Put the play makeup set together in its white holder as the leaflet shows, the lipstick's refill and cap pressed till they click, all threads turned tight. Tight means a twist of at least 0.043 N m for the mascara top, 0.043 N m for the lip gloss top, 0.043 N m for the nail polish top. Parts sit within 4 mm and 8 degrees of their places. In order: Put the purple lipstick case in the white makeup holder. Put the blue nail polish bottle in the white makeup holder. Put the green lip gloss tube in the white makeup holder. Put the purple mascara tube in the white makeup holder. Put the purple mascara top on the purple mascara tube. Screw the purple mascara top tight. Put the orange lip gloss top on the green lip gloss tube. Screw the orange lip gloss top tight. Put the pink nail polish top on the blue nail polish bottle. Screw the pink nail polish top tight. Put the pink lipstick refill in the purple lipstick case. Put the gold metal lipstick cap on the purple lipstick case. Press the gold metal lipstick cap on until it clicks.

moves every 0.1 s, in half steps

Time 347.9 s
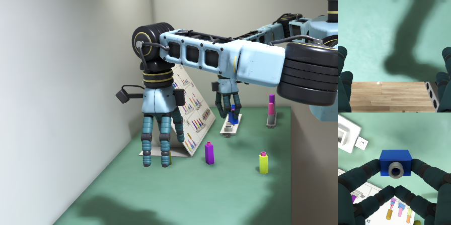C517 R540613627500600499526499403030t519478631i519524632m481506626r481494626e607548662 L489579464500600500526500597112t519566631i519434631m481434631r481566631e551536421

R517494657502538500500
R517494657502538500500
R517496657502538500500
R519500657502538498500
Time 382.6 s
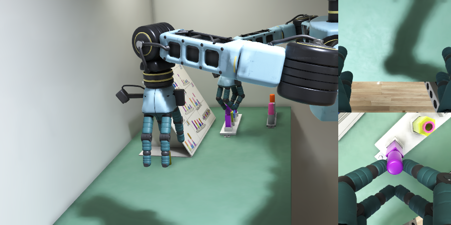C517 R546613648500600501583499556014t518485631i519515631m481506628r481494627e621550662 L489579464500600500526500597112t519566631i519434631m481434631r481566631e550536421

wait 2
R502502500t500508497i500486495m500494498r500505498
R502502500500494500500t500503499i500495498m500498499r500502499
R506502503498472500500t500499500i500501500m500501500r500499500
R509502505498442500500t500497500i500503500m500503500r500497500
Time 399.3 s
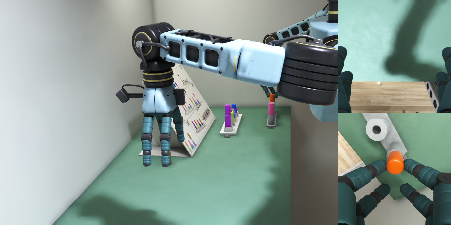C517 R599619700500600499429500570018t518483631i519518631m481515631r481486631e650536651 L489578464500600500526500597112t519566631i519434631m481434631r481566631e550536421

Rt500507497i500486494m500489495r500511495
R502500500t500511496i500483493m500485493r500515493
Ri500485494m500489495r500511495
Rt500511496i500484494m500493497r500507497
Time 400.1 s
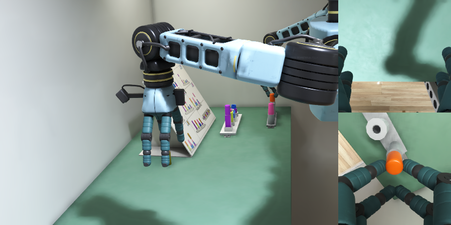C517 R598618700500600499429500570015t518484630i519516630m481507627r481494627e650536651 L489578464500600500526500597112t519566631i519434631m481434631r481566631e550536421

R500434498502498500500
R498412500500480500500
R490400499500458500500e509500495
R469402492500424500500e500506502
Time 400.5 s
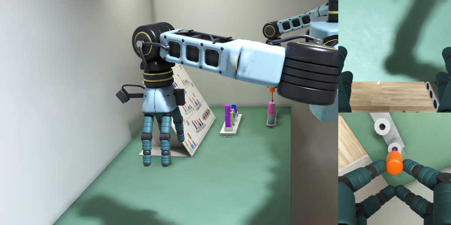C517 R598606701500600500423500564015t518484630i519516630m481507627r481495627e652534649 L489578464500600500526500597112t519566631i519434631m481434631r481566631e550536421

R444414481500394500500
R418440464500372500500
R401464452500362500500
R390482440500358500500
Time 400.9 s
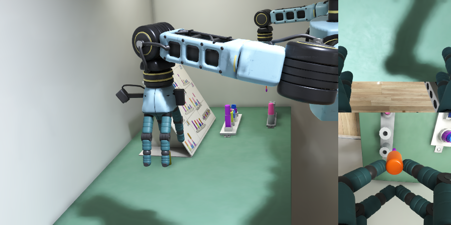C517 R587595696500600500400500507015t518484630i519516630m481507627r481495627e649536652 L489578464500600500526500597112t519566631i519434631m481434631r481566631e550535421

R387494434500358500500
R388498428498360500500
R390500424498360502500
R393500422498360502500
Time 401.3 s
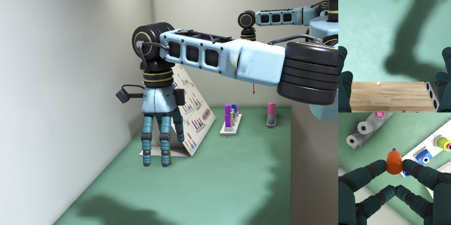C517 R569594686501600500424500435015t518484630i519516630m481507627r481495627e639540657 L489579464500600500526500597112t519566631i519434631m481434631r481566631e550535421

R397500419500358502500
R399502417500358502500
R405506418500360502500
R419518424498370502500
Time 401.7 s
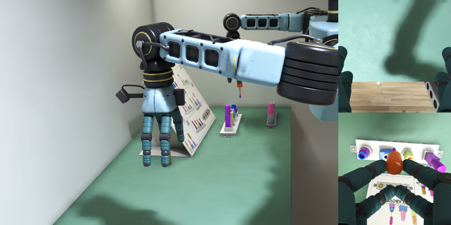C517 R554594675500600500482500402015t518484630i519516630m481507627r481495627e627546661 L489579464500600500526500597112t519566631i519434631m481434631r481566631e551535421

R435528436500384502500
R459532453500408502500
R479530471500434502500
R494522485500460500500
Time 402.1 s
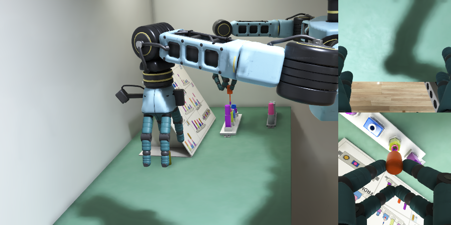C517 R543599665500600500546500411015t518484630i519516630m481507627r481495627e620550662 L488579464500600500526500597112t519566631i519434631m481434631r481566631e551536421

hold
hold
hold
R500500500500500502500
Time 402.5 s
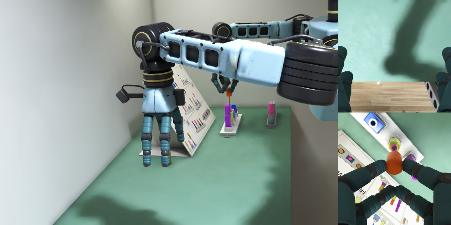C517 R543601664501600500553500415015t518484630i519516630m481507627r481495627e619550662 L489579464500600500526500597112t519566631i519434631m481434631r481566631e551536421

hold
R502498500
R502500498
R504508499
R504522499
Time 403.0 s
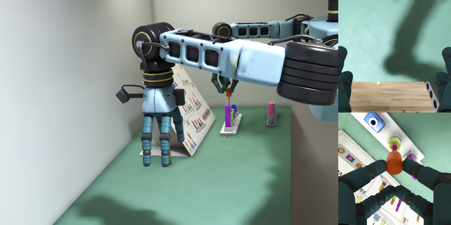C517 R543601664500600500553500415015t518484630i519516630m481507627r481495627e620550662 L489579464500600500526500597112t519566631i519434631m481434631r481566631e551536421

R504540500
R502556500
R502564500
R502562500500500500500
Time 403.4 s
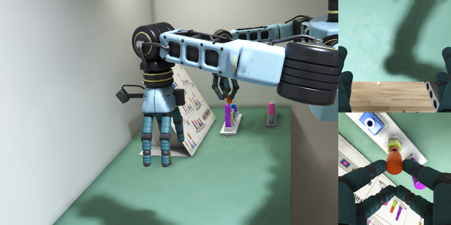C517 R543609664500600500553500415015t518484630i519516630m481507627r481495627e620551662 L489579464500600500526500597112t519566631i519434631m481434631r481566631e551536421

R502550498
R502536498500502500500
R500520500500514500500
R500510504500532500500
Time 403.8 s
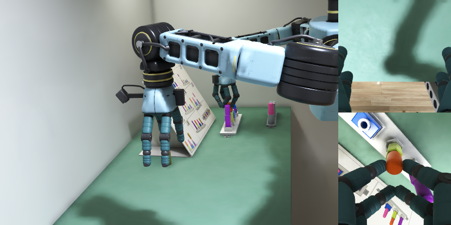C517 R543616664500600500552499414015t518484630i519516630m481507627r481495627e619553662 L489579464500600500526500597112t519566631i519434631m481434631r481566631e551536421

R499502508500560500500
R498502514500586500500
R498502518500610500500
R500502520500626500500
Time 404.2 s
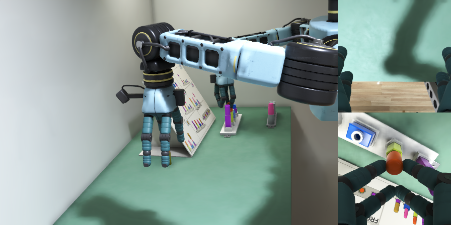C517 R543616666500600499515499401015t518484630i519516630m481507627r481495627e619553662 L489579464500600500526500597112t519566631i519434631m481434631r481566631e551536421

R504502521500636500500
R509502521500640500500
R512502520500642502500
R516502518500642502500
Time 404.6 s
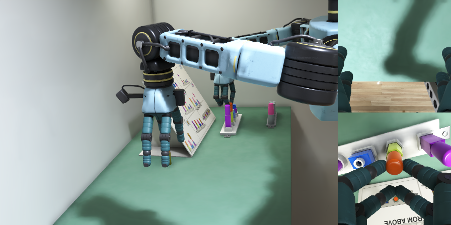C517 R543616669500600499444499417015t518484630i519516630m481507627r481495627e619553662 L489579464500600500526500597112t519566631i519434631m481434631r481566631e551536421

R518502514500642500500
R521502511500642500500
R521502507500642500500t500510497i500483493
R524502503500642500500
